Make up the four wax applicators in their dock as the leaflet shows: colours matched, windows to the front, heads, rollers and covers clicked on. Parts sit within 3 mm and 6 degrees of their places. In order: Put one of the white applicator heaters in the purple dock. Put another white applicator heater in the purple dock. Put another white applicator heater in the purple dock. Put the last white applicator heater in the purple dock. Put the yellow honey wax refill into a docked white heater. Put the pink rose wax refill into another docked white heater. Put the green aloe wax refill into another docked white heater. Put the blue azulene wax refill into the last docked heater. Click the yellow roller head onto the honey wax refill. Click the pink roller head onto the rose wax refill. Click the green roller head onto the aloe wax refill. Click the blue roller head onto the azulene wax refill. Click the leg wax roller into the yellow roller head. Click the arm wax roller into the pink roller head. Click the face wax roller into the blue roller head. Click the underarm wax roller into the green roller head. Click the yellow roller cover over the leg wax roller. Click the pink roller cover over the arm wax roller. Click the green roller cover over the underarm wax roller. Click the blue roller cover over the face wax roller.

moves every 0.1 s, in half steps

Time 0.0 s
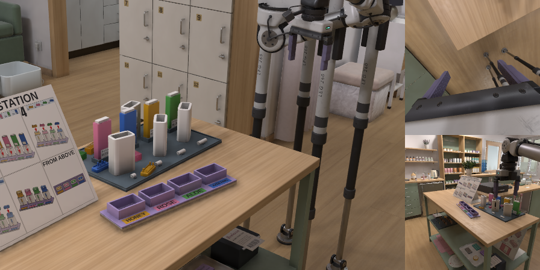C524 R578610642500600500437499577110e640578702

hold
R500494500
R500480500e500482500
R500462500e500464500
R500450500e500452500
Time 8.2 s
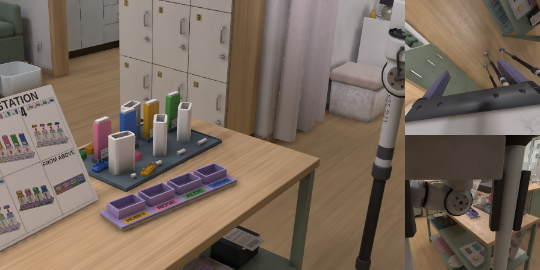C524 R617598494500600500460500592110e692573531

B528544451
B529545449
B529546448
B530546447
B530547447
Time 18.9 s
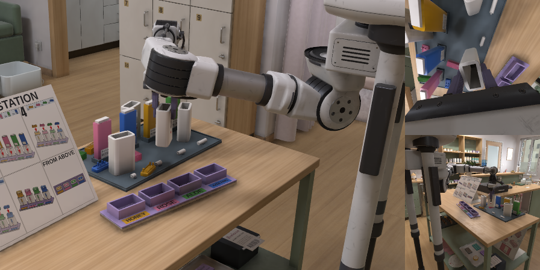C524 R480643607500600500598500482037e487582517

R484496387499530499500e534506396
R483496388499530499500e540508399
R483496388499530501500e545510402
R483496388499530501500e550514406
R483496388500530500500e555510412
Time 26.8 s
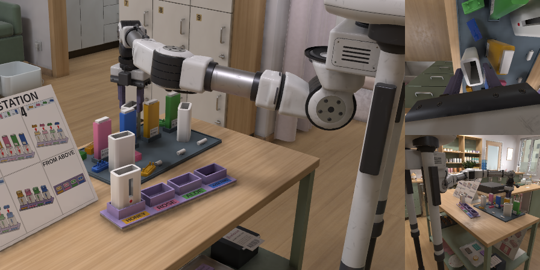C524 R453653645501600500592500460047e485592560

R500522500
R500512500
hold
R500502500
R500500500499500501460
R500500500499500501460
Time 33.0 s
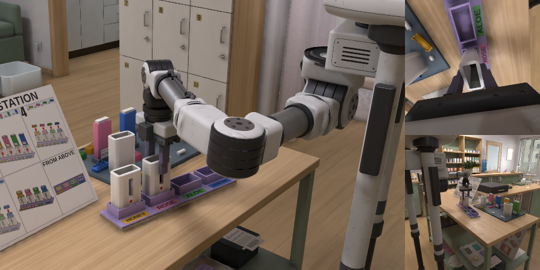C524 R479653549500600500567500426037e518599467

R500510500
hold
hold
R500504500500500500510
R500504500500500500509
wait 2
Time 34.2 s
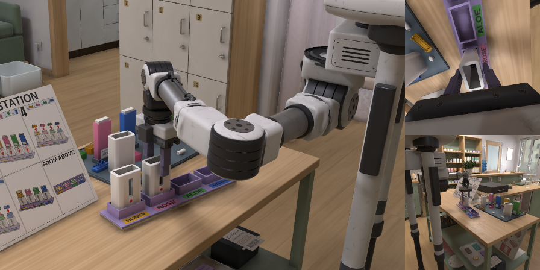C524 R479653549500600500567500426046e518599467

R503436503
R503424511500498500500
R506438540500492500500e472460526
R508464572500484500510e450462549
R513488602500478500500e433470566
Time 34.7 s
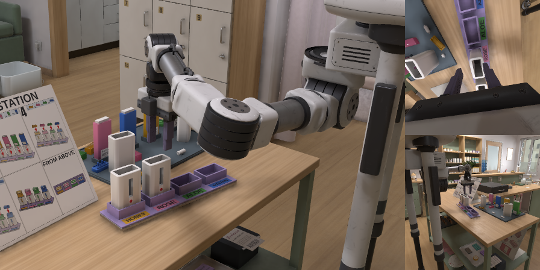C524 R480638556500600500571500430046e512591472

R514500614500476500500e425478583
R517504620501476499500e426480593
R517506620501476499500e432482598
R516506619500474500500e438484604
R516506619500474500500e445484608
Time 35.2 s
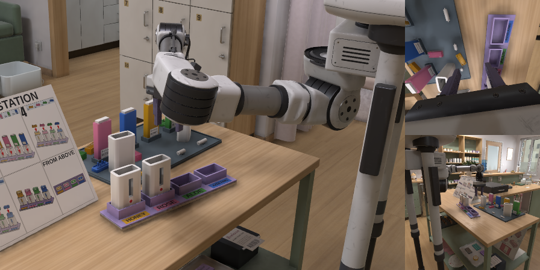C524 R484639585500600499585499447056e495586495

R517506620501476501500
R517506620501476501500
R516504619501476501500e467492614
R517504617501474499500e476492616
R517504617501474499500e484492616
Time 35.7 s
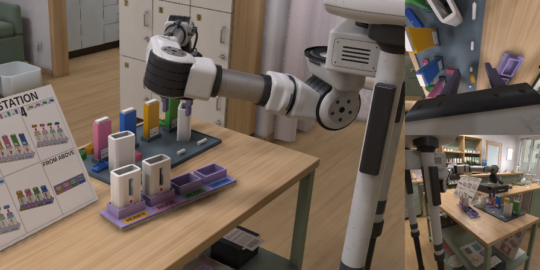C524 R488640612500600499593500464056e485583524

R517506620500474500500e490500616
R516506619501476501500e499498619
R516506613501478501500
R512504588501482501500
R508502561501486501500
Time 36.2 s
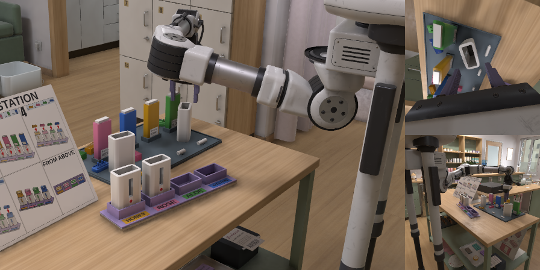C524 R493642642501600499599499486056e485583552

R503500531
hold
hold
hold
R499516499
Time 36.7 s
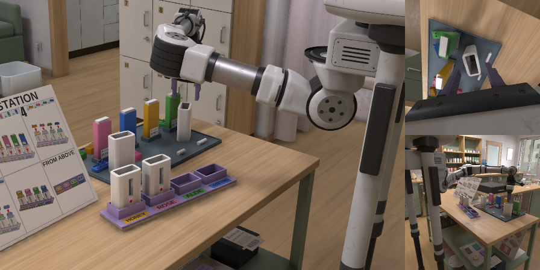C524 R493642646500600500599500489056e486584556

R499532499500498500500
R499546499e497516500
R499548501
R499544501
R500536500
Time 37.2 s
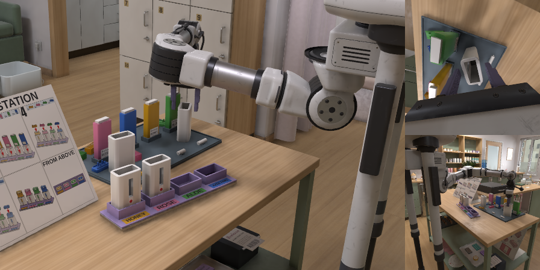C524 R493651646500600500599500490056e485588556

R500522500
R500512500
hold
hold
hold
R500500500500500500460
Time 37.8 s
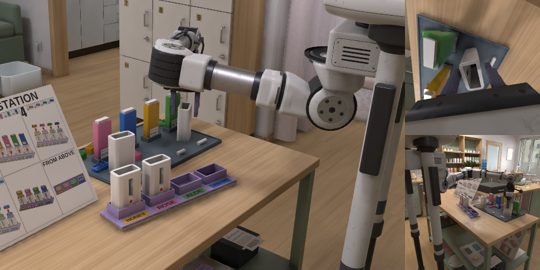C524 R493655646500600500599500490056e485590556

R500500500500500500460
R500500500500500500460
R500500500500500500460
R500500500500500500462
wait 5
R501482496500498500500
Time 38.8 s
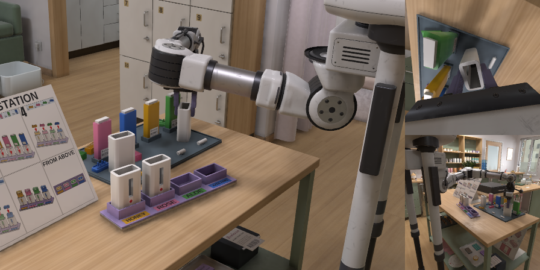C524 R493655646500600500599500490037e485590556

R501462487500492500500
R504444462500472500500e500462463
R506442436500450500500e499454438
R510456412500432500500e499458412
R513474398500422497500e502470398
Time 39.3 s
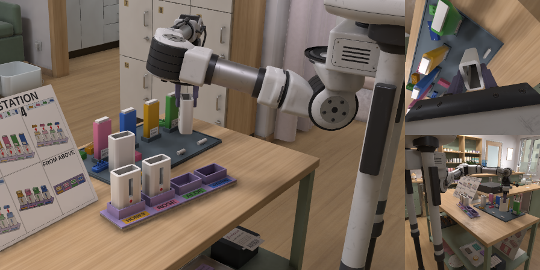C524 R494645637500600500599500513037e485582545

R513490390500416497500e509470391
R513494390499414499500e516470392
R511496388500414500500e524468389
R513496390500414500500e530472392
R511496388500414500500e540470391
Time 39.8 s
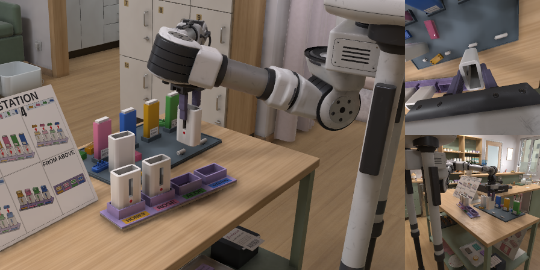C524 R497642608500600500560500580037e489575518

R513496390499414499500e544480392
R514498388499414499500e545508388
R513498390499416499500e551514390
R511496388500416500500e568500390
R511494388500416500500e584482394
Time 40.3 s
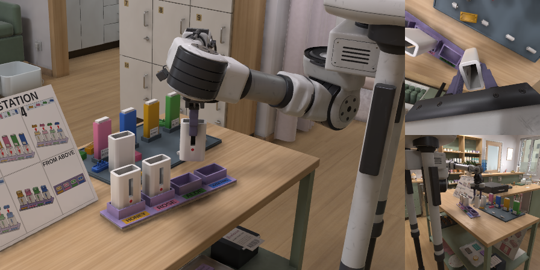C524 R500642583500600500498500600037e502573490

R513496390500416500500e595480400
R513496395499420499500
R510498418499434499500e574508430
R508498443500454500500e547528451
R502500472500478500500e521528473
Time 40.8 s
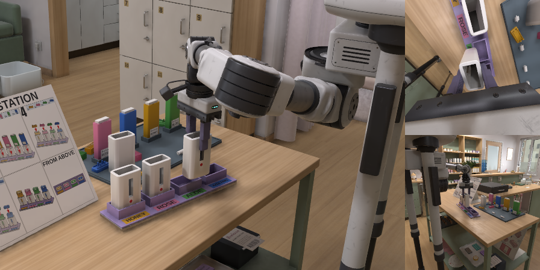C524 R503641559501600500437500578037e521573469

R500500489500492500500
hold
hold
R494502506
R490506510
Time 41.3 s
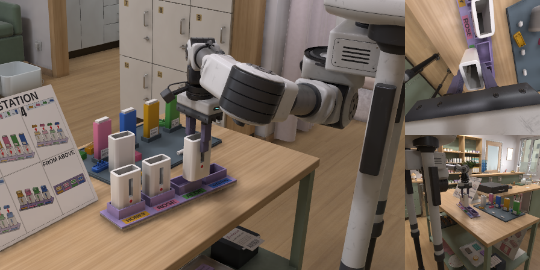C524 R503641556501600500432500574037e522575468

R483510517
R478514523
R476516527
R476516527
R480512520500500500500
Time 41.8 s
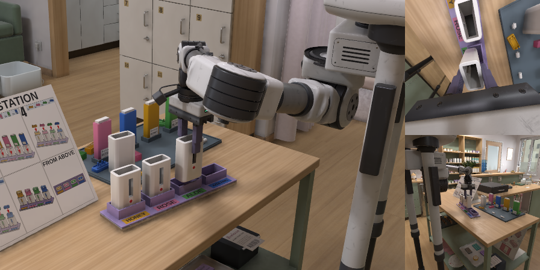C524 R498644562501600500432501574037e515576474

R486508514
R493510507
R497516503
R500524500
R500528500
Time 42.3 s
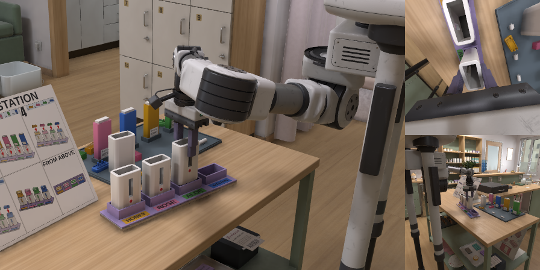C524 R496648564501600500432501574037e512578476

R500526500
R500522500
R500516500
R500510500
R500504500
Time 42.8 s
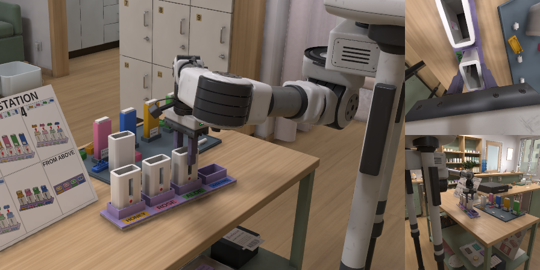C524 R496653564501600500432501574037e511581476

hold
hold
R500504500500500500514
hold
hold
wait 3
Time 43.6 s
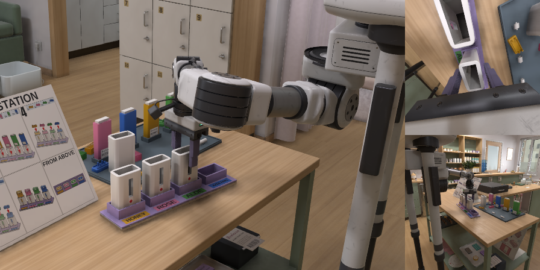C524 R496654564501600500432501574051e511581476

R500492500500500500533e503488500
R500476500
R499454501500502500500
R496430501500506500500
R483426509500518500500
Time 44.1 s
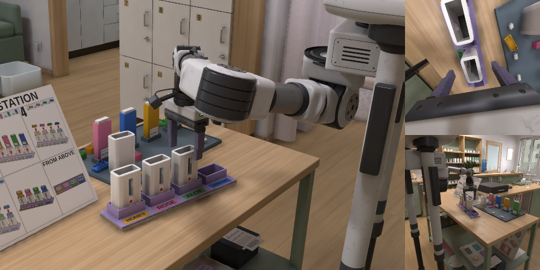C524 R495646564501600500434501575084e512577476

R466438517500536500500
R451462527499554499500
R440484533499566499500e458516537
R433500535500574500500e457522542
R431510536501576501500e458528540
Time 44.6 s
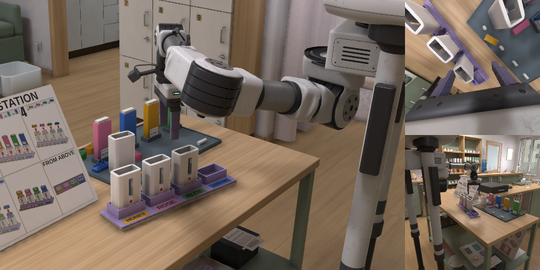C524 R483637571501600500474501597084e505578483

R431512536500576500500e458530543
R431512536500576500500e461528543
R431512536501576501500e464526546
R433512535501576501500e467524546
R433512535500574503500e469522546
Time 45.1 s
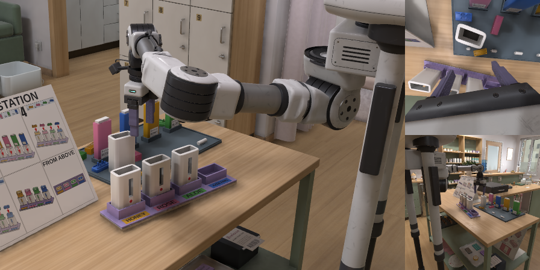C524 R466640580501600500539499592084e495585494

R433510535500574503500e470522551
R442510530500564500500e475516546
R458508520500546500500
R475504512500528503500
R490500504500512503500
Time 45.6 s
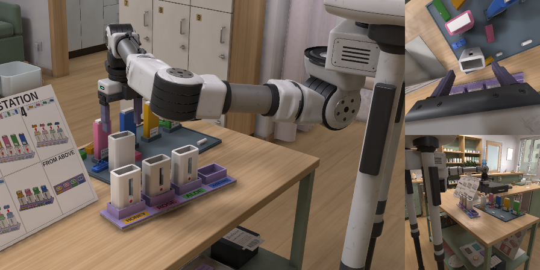C524 R454642586501600500576499564084e490589504

hold
R500500500
hold
R500500500500502500500
R500500500500512500500
R500500500500528500500
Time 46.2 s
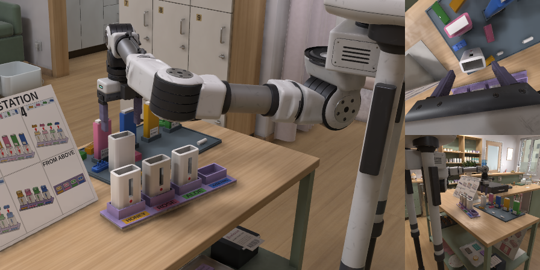C524 R453642586500600500581500559084e490589504

R500500500500552500500
R500500500500570500500e499506501
R500500500500580500500
R500500500500584500500e499506501
R500500500500584500500
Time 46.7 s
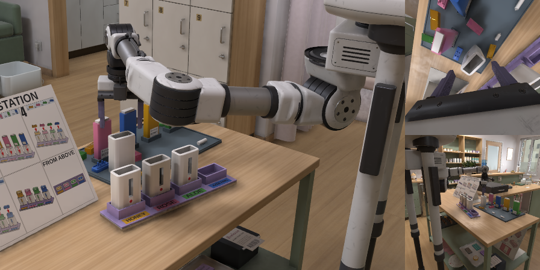C524 R453642586500600500600500500084e490591504

R500500500500584500500e499506501
R501500501500584500500
R500500500500584500500e499506501
R500500500500584500500
R500500500500584500500e500502500
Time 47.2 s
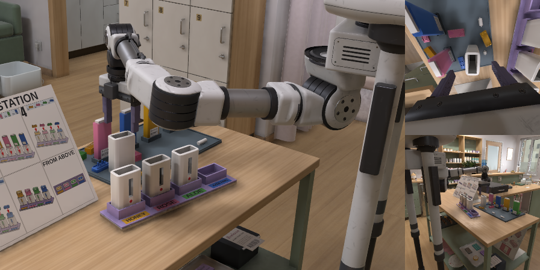C524 R453642586500600500580500439084e490593504

R500500500500584500500
R500500500500584500500
R500500500500584500500e499508501
R500500500500586500500
R500500500500586500500e500502500
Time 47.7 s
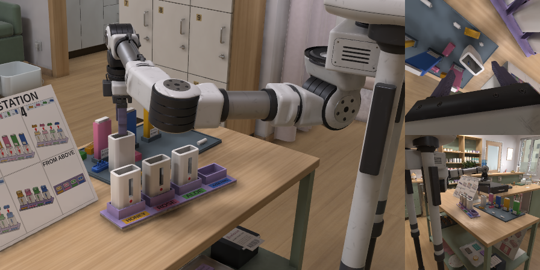C524 R453642586500600500519500402084e489595504

R500500500500584500500
R500500500500584500500
R501500501500584500500e500502500
R500500500500584500500
R500500500500580500500
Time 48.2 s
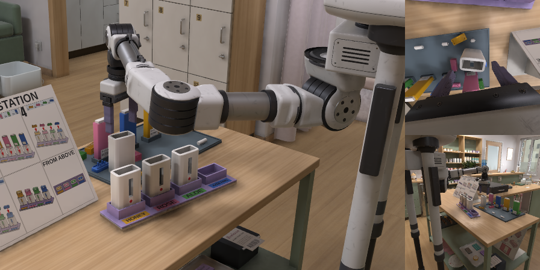C524 R454642587500600500448500414084e489596504

R500500500500564500500
R500500500500544500500e500498500
R500500500500522500500
hold
hold
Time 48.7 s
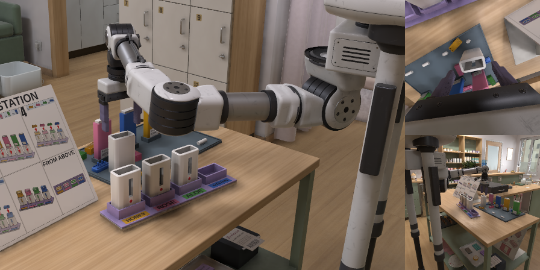C524 R454642587500600500423500437084e489596504

R500516500500500500500
R500532500
R501546499
R500548500
R500542500
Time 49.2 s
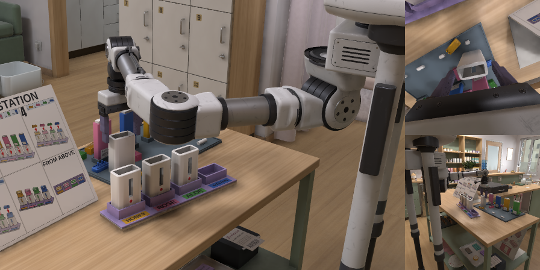C524 R454651587500600500422500437084e489601504

R500534500
R500522500
R500514500
hold
hold
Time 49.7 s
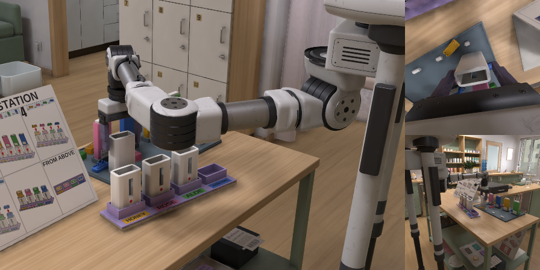C524 R454655586500600500422500437084e489604504

hold
R500500500500502500460
R500500500500502500460
R500500500500500500460
hold
R500500500500500500460
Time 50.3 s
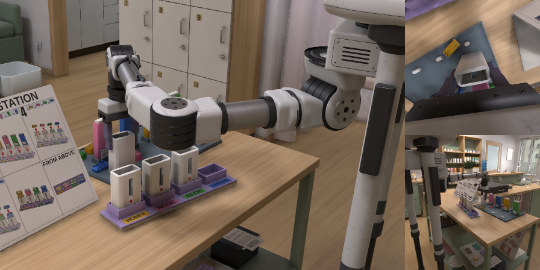C524 R454655586500600500422500437065e489604504

R500500500500500500490
R500500500500500500490
R500500500500500500490
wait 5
R501484504500496500500e499482501
R507468510500488500500
R520460528500466500500
R533466543500444500500
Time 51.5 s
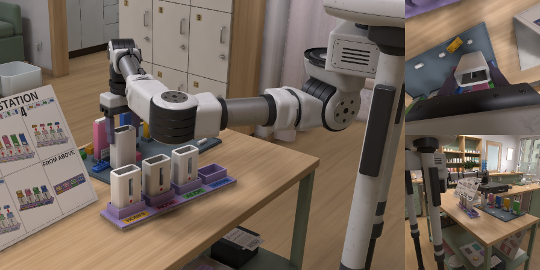C524 R455650589500600500429500430065e489601505

R543478553500430500500
R544486552500422500500e489486531
R546492548500420500500e490484530
R546492542500418500500
R547494535500418500500
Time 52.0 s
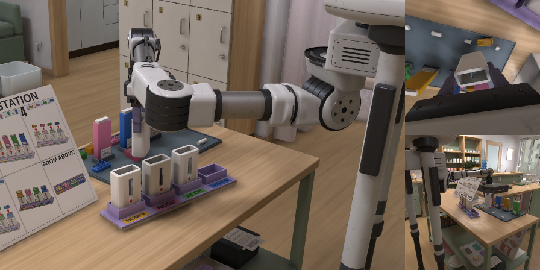C524 R466647601500600500487500401065e486598513

R547492529501418499500e495494520
R548492522501418499500e497488511
R548492516500418500500e499486507
R547494509500418500500e500488503
R545492505500420500500e500490503
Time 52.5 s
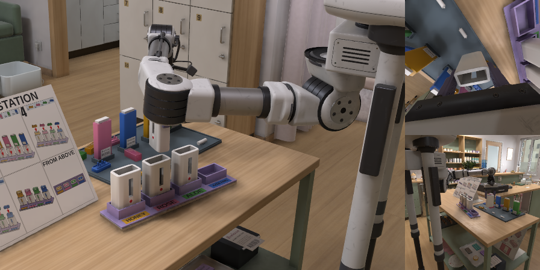C524 R478645606500600500554500416065e485595516

R544492498500418500500e501488499
R547492492500418500500e504484490
R546492484501418499500e507484484
R546492478501418499500e508486480
R544492473500418500500e510484473
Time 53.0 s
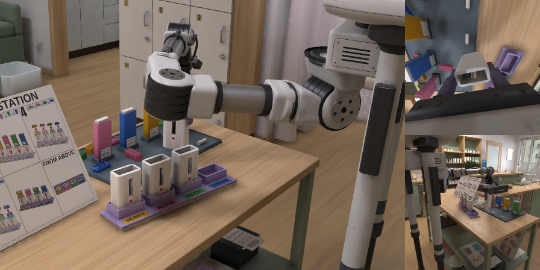C524 R490643603500600500596500471065e487592513

R546494467499418499500e512480470
R546492461499418499500e515478464
R545492454500418500500e519480457
R545492449500420500500e523480450
R545494446501424499500e529478447
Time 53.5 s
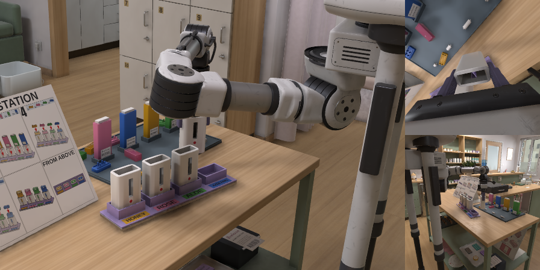C524 R500642594500600500594500534065e491587503

R536494454501440499500
R524496467499458499500
R511498483499478499500
hold
hold
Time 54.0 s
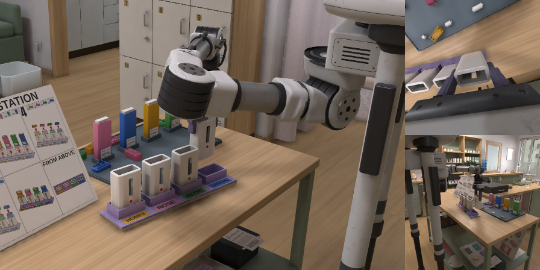C524 R506641586501600500574500567065e495584496

hold
R503502497
R508506491
R514510486
R517514480
R521516479
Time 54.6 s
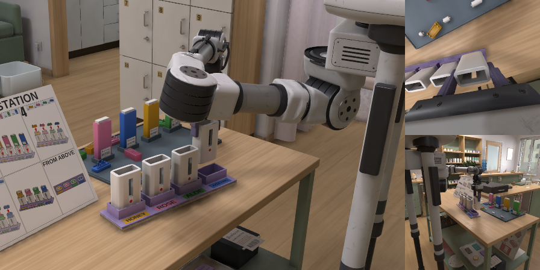C524 R509643583500600500574500567065e496585493

R521516479
R517512483
R513508487
R507510493
R503516497
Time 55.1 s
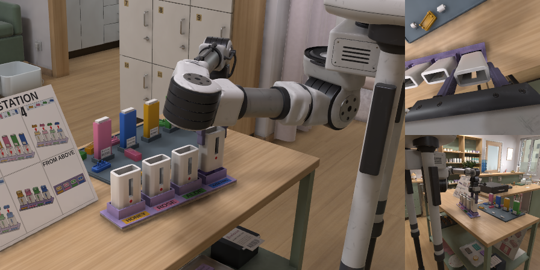C524 R512646579501600500574500567065e498587490

R500524500
R500528500
R500526500
R500522500e499506501
R500516500e500498500
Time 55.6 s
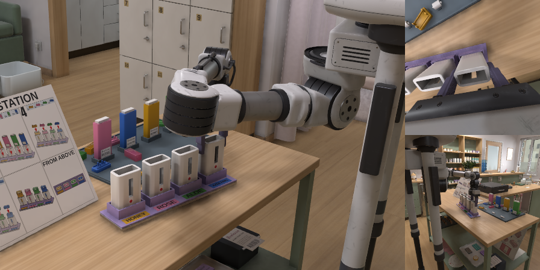C524 R512652579501600500574499567065e497590490

R500510500e500498500
R500504500
hold
hold
R500504500500500500510
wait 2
